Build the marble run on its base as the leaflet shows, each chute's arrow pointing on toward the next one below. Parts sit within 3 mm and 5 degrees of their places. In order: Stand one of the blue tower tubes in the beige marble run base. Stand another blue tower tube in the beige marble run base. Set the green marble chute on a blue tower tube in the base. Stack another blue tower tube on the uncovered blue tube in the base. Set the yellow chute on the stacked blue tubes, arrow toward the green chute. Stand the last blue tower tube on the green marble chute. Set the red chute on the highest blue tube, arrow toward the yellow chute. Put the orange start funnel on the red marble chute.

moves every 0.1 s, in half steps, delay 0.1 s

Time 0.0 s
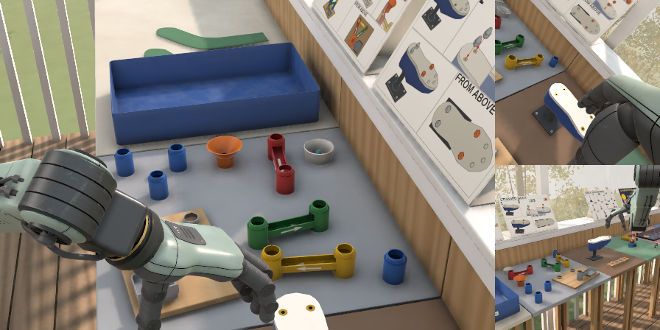C534 R484648389500600500588500548115t519487648i527625649m505626650r484626645e399619423

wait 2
Ri501500500m501500500r500488501
Ri502500500m502500500r500451492
Ri503500500m502500500r502430465
Rm502500500r503442438
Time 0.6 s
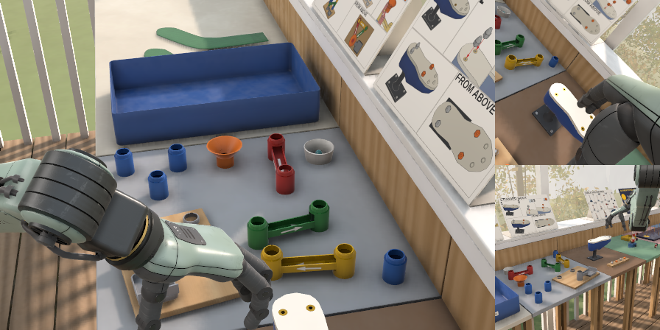C534 R484648389500600500588500548115t519487648i529625649m507626650r483590642e399619423

Rr503474446
hold
Rr500500492
Ri500499500
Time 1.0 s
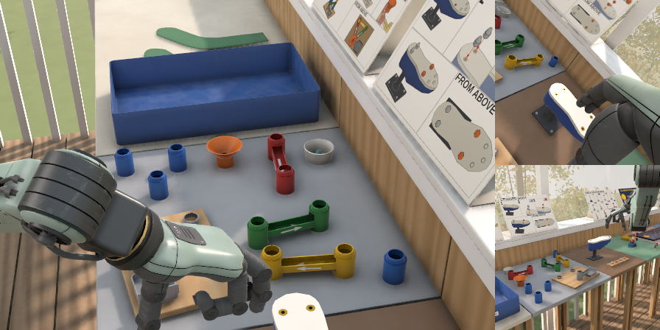C534 R484648389500600500588500548115t519487647i530625649m508626650r486548581e399619423

R495504517t500504501i500494501m500496500
R485510544t500507501i500491501m500493500
R477516573t500509501i500489500m500490500
R471520592t500510500i500490500m500490500
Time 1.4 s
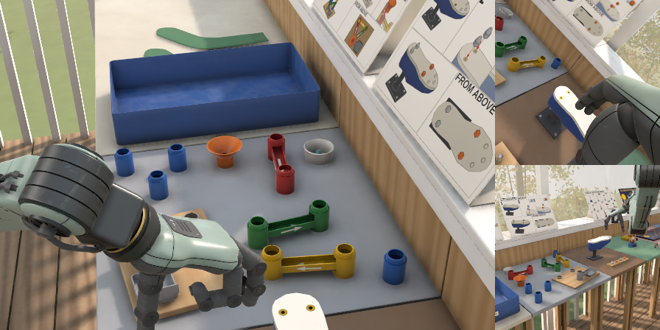C534 R482650395500600500588500548107t520493649i530617650m508620650r486548580e397623426

R468522599500498500500t500510500i500490500m500489500
R468522599t500511500i500490500m500489500
R468524599t500511500i500489500m500489500
R468524599t500511500i500490500m500490500
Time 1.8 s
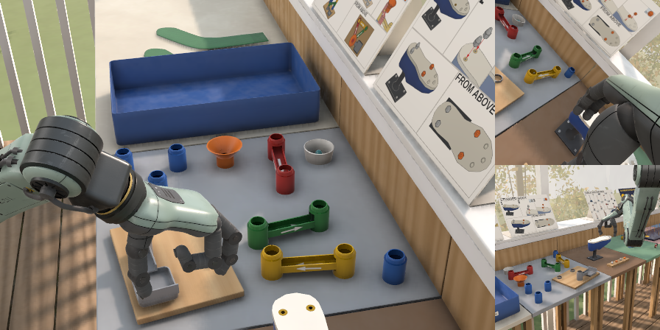C534 R475655417501600499588500548080t520506649i530603650m508606650r486548580e389636439

R468524599t500509500i500496500m500495500
R468522599502498501500t500503500i500497500m500495500
R468522599t500503500m500496500
R468524599t500503500i500497500m500497500r500500499
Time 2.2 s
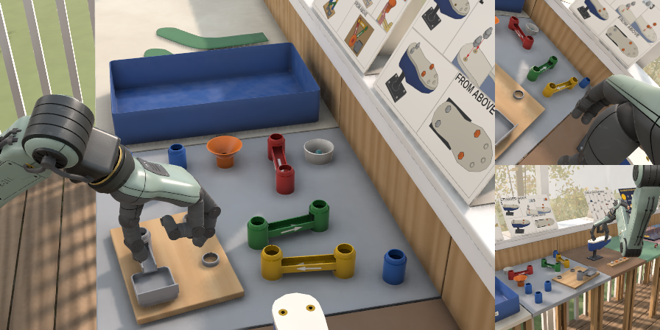C534 R468660439501600499587500549063t520515649i530596650m508598650r486548580e379645453

R468524599t500513499i500493499m500494499r500500497
R469522598t499500500i501500500m500499500r500500499
R468522599502498501500t500497500r500500501
R468522599i500504500
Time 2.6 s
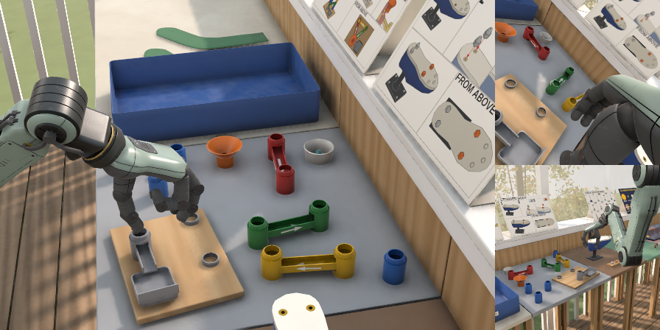C534 R461665461500600499587500549053t519521649i531592650m508594650r487548579e368651464

R469522598
R469522598
R468524599
R468524599
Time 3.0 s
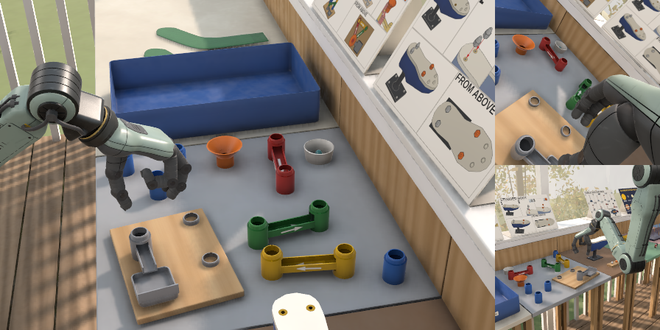C534 R453670483500600499587500549059t520517649i530595650m508595650r486548580e357654472

R468522599
R468522599502498501500
R468522599
R469522598503498499500
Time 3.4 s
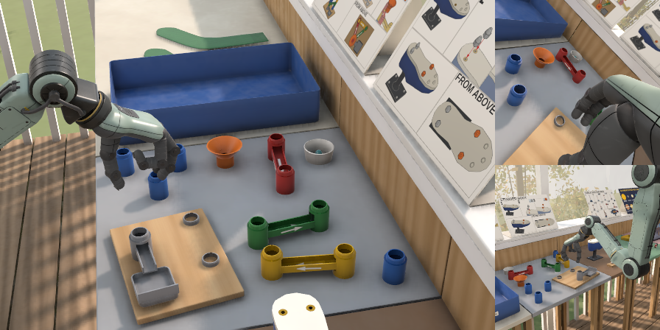C534 R446675505499600499587501550059t520517649i530595650m508595650r486548580e347655475

R469524598
R469522598
R468522599
R468524599502498501500
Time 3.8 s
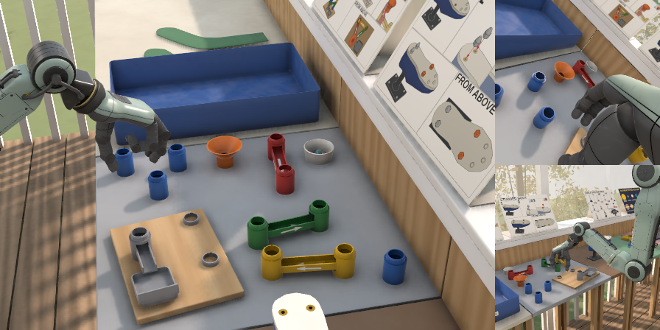C534 R439680527500600500586500550059t520517649i530595650m508595650r486548580e343656476

R470522600
R470522598
R469524598
R469526598
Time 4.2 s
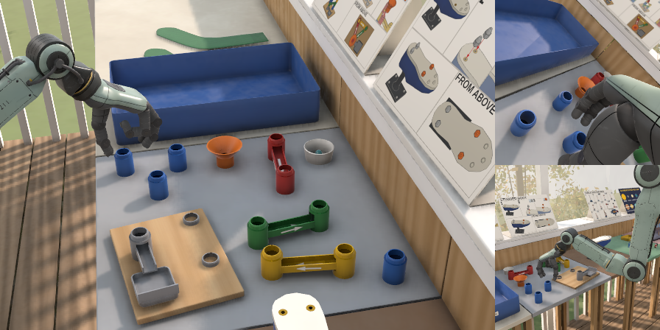C534 R432685549500600500586500551059t520517649i530595650m508595650r486548580e345656478

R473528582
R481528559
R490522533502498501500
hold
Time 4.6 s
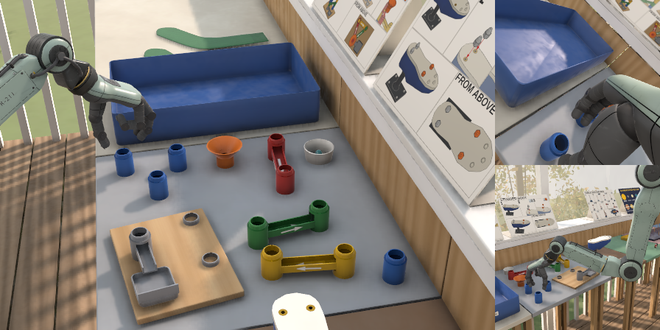C534 R427691565500600499586501551059t520517649i530595650m508595650r486548580e348655483

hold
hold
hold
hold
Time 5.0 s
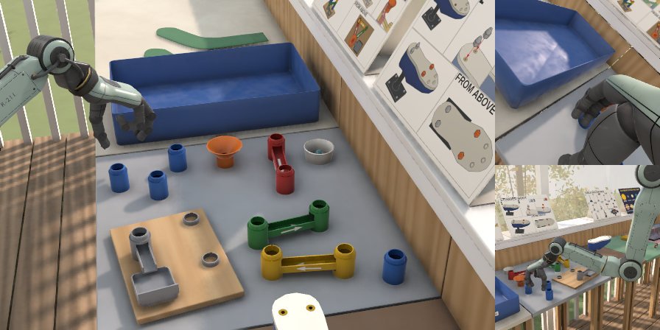C534 R427692565500600500586500552059t520517649i530595650m508595650r486548580e348655483

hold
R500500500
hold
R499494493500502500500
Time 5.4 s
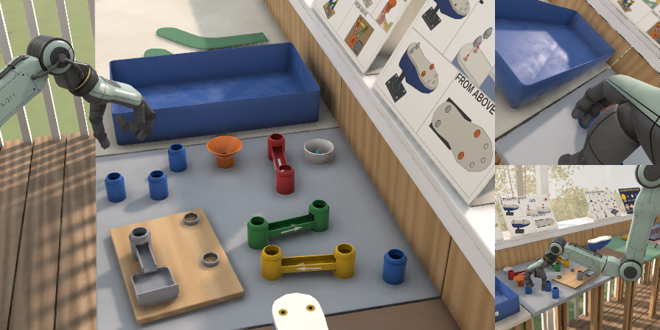C534 R427692565499600500586500552059t520517649i530595650m508595650r486548580e348655483

R498480475500504500500
R497466457500508500500
R498456445500510500500
R497454436498510499500
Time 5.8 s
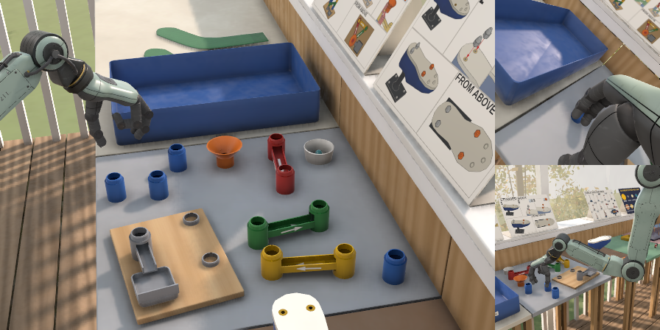C534 R426686559500600501588500548059t520517649i530595650m508595650r486548580e346655481

R496454435498510499500
R496462439500510500500
R497478453500508500500
R498494469497506501500
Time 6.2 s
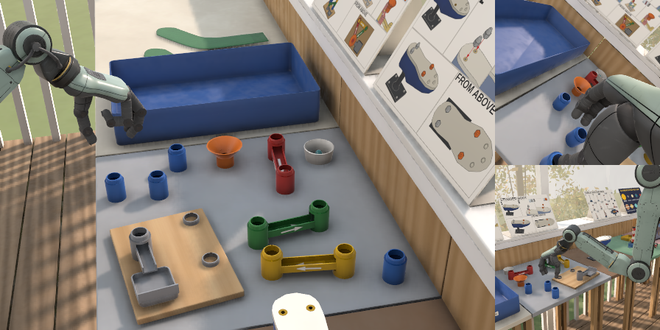C534 R425677545500600501591499541059t520517649i530595650m508595650r486548580e342656476

R501500487
hold
hold
hold
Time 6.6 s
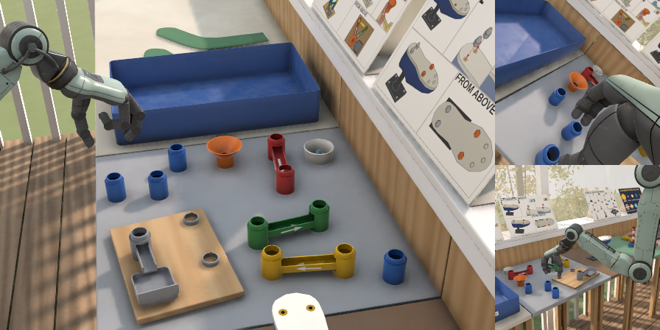C534 R425677542500600500592500540059t520517649i530595650m508595650r486548580e340656475

R498502499
R500516500e498516499
R500534500e500534500
R500544500e498544499
R500548500e497542497
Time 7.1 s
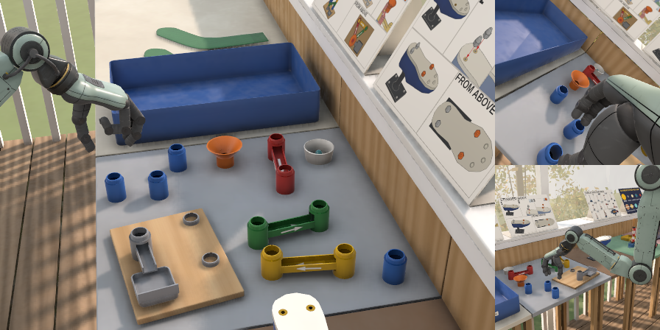C534 R425681542500600500592500540059t520517649i530595650m508595650r486548580e340659475

R500548500e497540497
R500538500e500540500
R500522500e503536503
Re503520503
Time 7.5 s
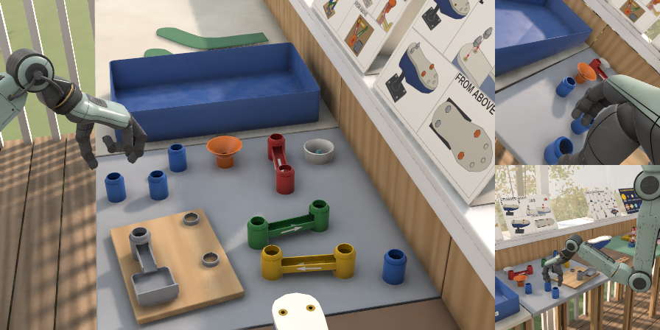C534 R425691542500600500592500540059t520517649i530595650m508595650r486548580e340668474

hold
R500500500
hold
hold
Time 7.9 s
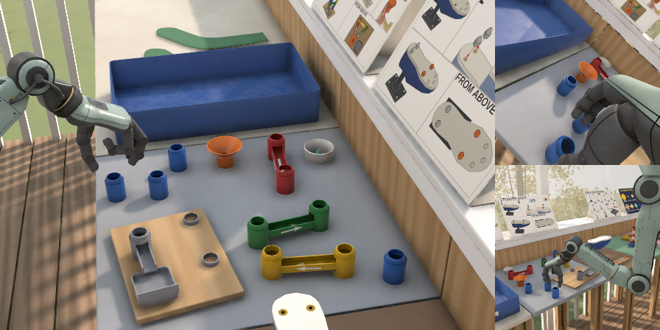C534 R425692542500600500592500540059t520517649i530595650m508595650r486548580e341671475

R500520496t500504500i500497500m500497500
R499538493t500508500i500494500m500493500
R499546493t500511500i500491500m500490500
R500544496t500511500i500490500m500489500
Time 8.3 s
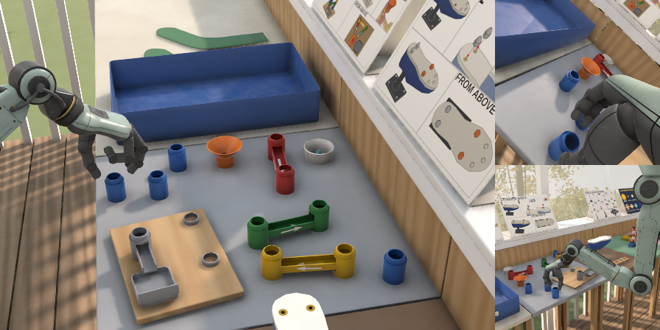C534 R425698542500600500592500540049t520522649i530591650m508590650r486548580e339671473

R501536498t500510500i500489500m500490500
R501526498t500504500i500496500m500495500
Rt500497499i500496500m500501499
R500506500t500506498m500497498r500500499
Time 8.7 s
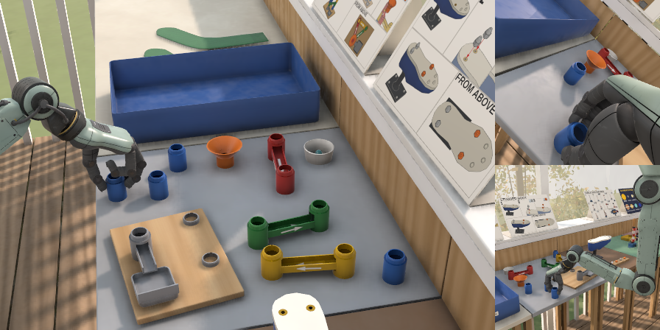C534 R425704541500600500592500540034t520529649i531581650m508581650r486548580e336671471

R500502500t501519495i499492498m500491497r500500497
Rt502528493i499489497m500487496r500500496
Rt502522495i499491497m500490497r500500496
Rm500490497r500500496
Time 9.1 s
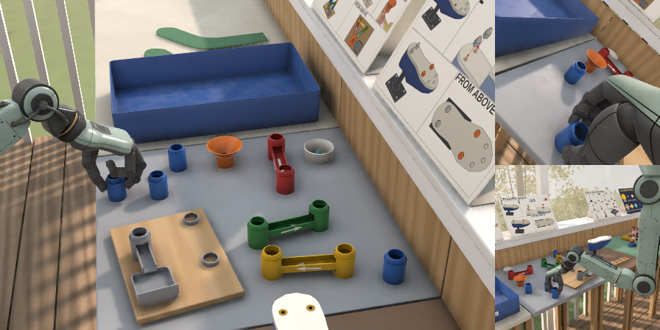C534 R425705541500600500592500540030t520531648i531580650m508581649r486548576e336671471

Rt502520495r500500497
Rm499489496r500501497
R500494500t502522494i498490497m499488496r500501497
R503468499r500501497
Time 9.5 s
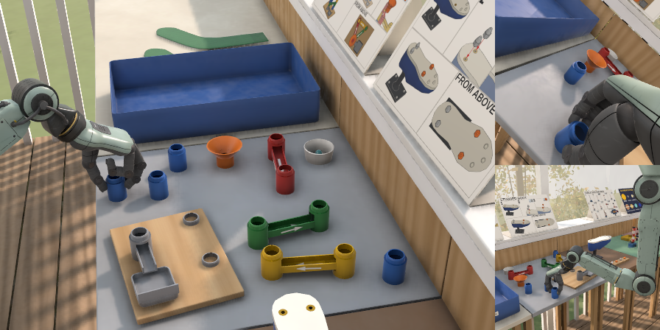C534 R425705541500600500592500540031t520531648i531580650m508581650r486549572e336671471

R508440497500502500500r500501497
R527424483500504500500t502524493i499489497m500488496r500501497
R549426467500506500500t503527492i498487497m500486495r500501498
R573450453500506500500t503529491i498486496m500485494r500502499
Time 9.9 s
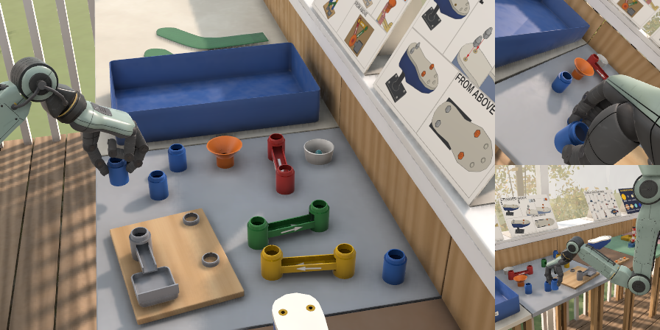C534 R429691538500600500593500538030t520531648i531580649m507580650r486550568e340671474

R587478444500506500500
R594500440498506499500
R594512440498504499500
R591518441498506499500
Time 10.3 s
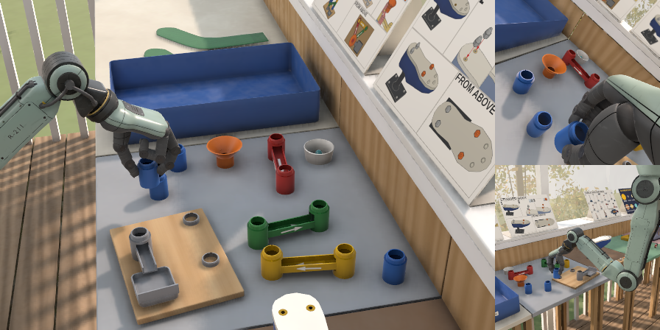C534 R448687526500600500594500534030t520531648i531580650m508580649r486552568e351670480

R587522444499506497500
R569526456499504497500
R543528471499504497500
R521518487
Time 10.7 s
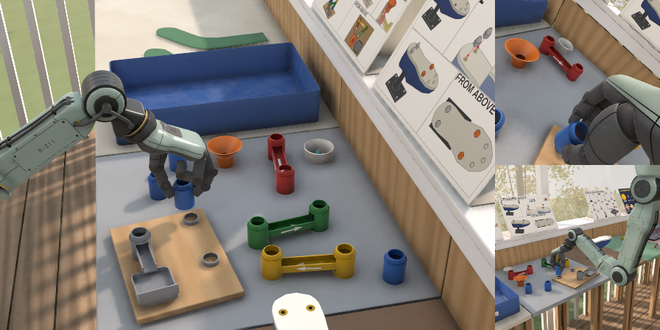C534 R465692515500600500595500531030t520531648i531580650m508580649r486552568e361668480

R503506497
hold
hold
R500514500
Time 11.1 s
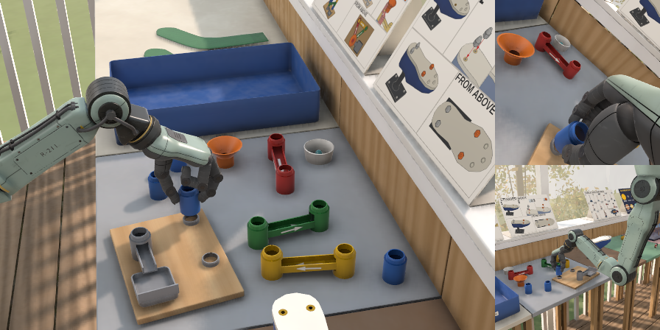C534 R467694514501600500595499530030t520531648i531580650m508580649r486552568e362668480

R500524500497500501500
R500526500
R500520500
R498518499
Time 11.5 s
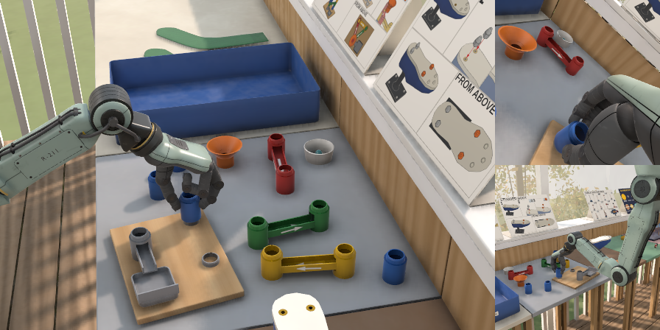C534 R467699514500600498595500530030t520531648i531580650m508580649r486552568e361668480

R500514500500500500500
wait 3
Rt501515496i499493498m500492497
R500500500t501500500i500499500m500499500
Rt500499500i500501500m500501500
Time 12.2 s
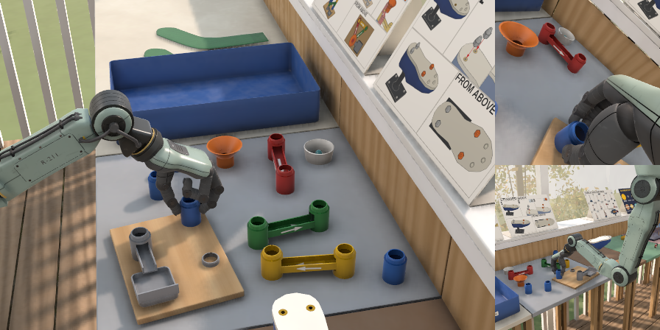C534 R467701514500600498595500530030t520531648i531580650m508580649r486552568e360669480

hold
Rt500500499i500501500m500501500
Ri500501500m500501500
Rt500496500i500505500m500505500r500500501
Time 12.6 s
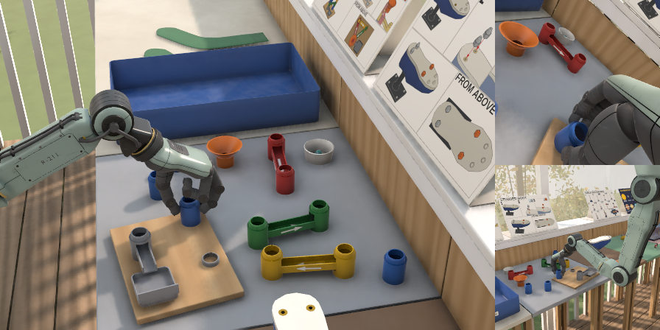C534 R467701514500600498595500530035t520528648i531582650m508582650r486552568e360669480

Rt499492501i500510500m500510500r500498505
Rt499489501i500511500m500511500r500497508
Ri500508500m500508500r500497508
Rt500496500r500499506
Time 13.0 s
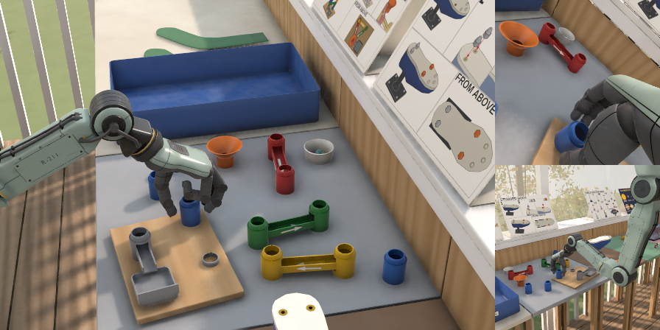C534 R467701514500600498595500530054t519519649i531593650m508593650r487549574e360669480

R500484500
R500458500r500500502
R496446518500502500500
R489450550500504500500
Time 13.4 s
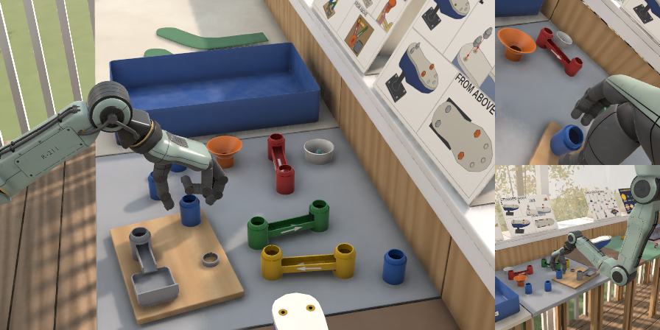C534 R467695514501600498595500530059t519517649i531595650m508595650r487549579e361668480

R484464576500506500500r500500501
R483482589502506501500
R479496593502506501500
R479500593502506501500
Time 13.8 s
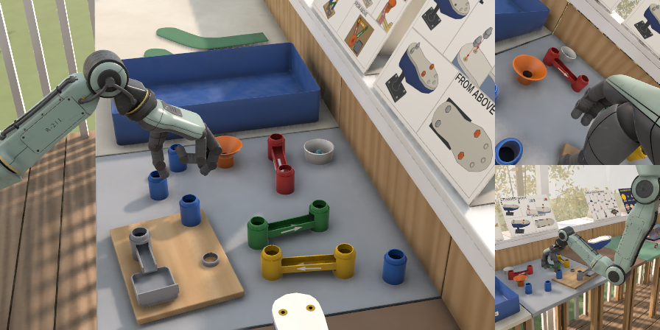C534 R463689531500600499597500525059t519517649i531595650m508595650r487549580e364667485

R481500594502506501500
R481502594500506500500
R481504594500506500500
R479506593502508501500
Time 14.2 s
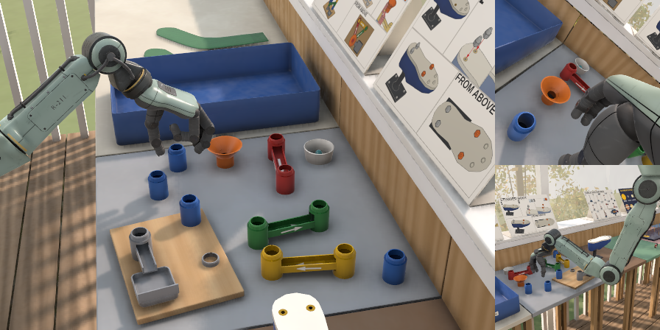C534 R459689552500600499598500520059t519517649i531595650m508595650r487549580e367665493

R482508582503506499500
R488516558503504499500
R493516532
R497506512
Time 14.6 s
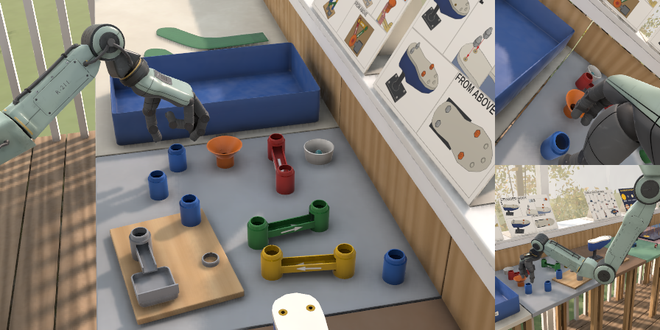C534 R455692568500600500599500516059t519517649i531595650m508595650r487549580e368663502

hold
hold
R500520500t500504500i500497500m500497500
R502538501t500507500i500493500m500493500
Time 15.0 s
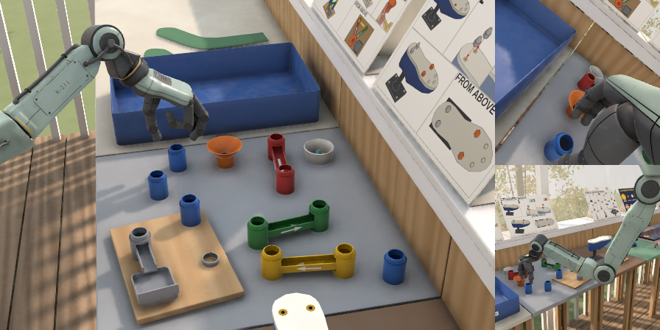C534 R455692569500600500599500516059t519517649i531595650m508595650r487549580e368663502

R500546500t500510500i500490500m500490500
R501544498t500511500i500489500m500490500
R501536498t500511500i500489500m500490500
R500524500t500502500i500499500m500499500
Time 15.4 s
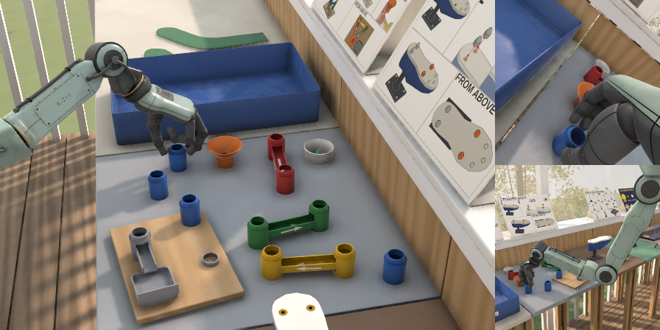C534 R455702569500600500599500516036t519528649i531583650m508584650r487549580e367664501

R498512499t501510497i499496499m500495498r500500497
R498506499t502522493i498492497m500490496r500500496
R500502500t502528491i498487496m500486495
Rt502523493i499489497m500488496r500500497
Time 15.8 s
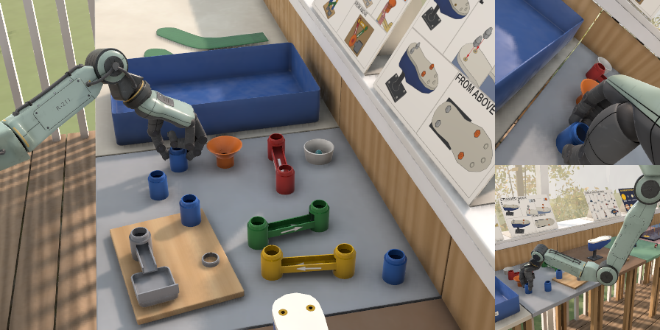C534 R455704569500600500599500516031t520532648i530580649m508583649r487549577e366664500

Rt501518496i499491498m500488497r500500497
Rr500500497
Rr500501497
Rt501522494i499490498m500488496r500501497
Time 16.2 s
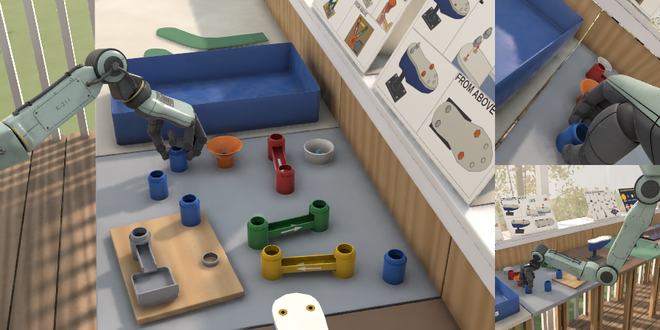C534 R455704569500600500599500516031t520531648i531579649m508582650r487549573e366664500

R500496500t502527492i498488497m499486495r500501497
R501472498t502528491m499485495r500501497
R503442493t501522494i499491498m500488496r500501497
R508426471500502500500t501520494m500489496r500501498
